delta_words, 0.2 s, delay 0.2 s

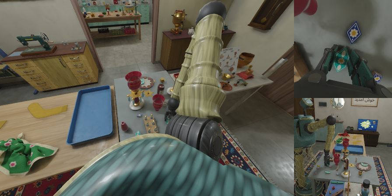R 194 790 432, 0 100 0, 98 0 -20, 40. Base. Head -48 49. Camera 817, 0 76 65, 100 0 0

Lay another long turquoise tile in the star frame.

R right 12 up 39 away 17 tipaway 0 close 10 B500500500
